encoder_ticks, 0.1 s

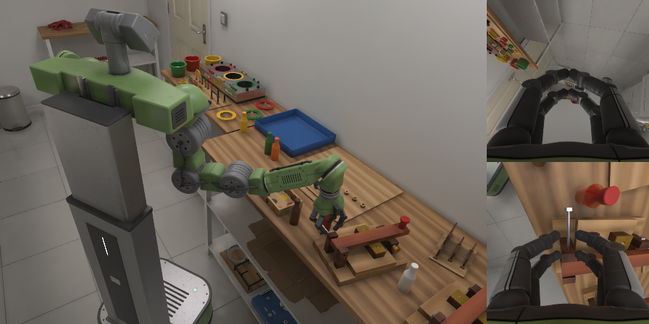R joints 80 -1 88 33 66 -147 24, 185 -667 116, 11 -11 -99, 74 -66 16, 22, tips 19 -19 147, 18 19 147, -18 19 146, -18 -19 146. L joints 65 -24 91 82 77 -138 -26, 357 549 263, 61 35 -71, -74 57 -35, 0, tips 18 8 146, 18 -5 146, -18 -6 146, -18 7 146. Torso joints 649. Base. Camera -672 -759 961, 72 35 -59, 46 -89 4
2961,2031,3054,2422,2793,370,2319,22,19,-19,147,18,19,147,-18,19,146,-18,-19,146,2787,1777,3081,2977,2928,482,1751,0,18,8,146,18,-5,146,-18,-6,146,-18,7,146,649,0,0,2048

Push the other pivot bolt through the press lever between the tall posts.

2961,2036,3074,2402,2805,356,2330,22,19,-19,147,18,19,147,-18,19,146,-18,-20,146,2787,1777,3082,2977,2928,482,1751,0,18,6,145,18,-2,145,-18,-2,145,-18,3,144,649,0,0,2048
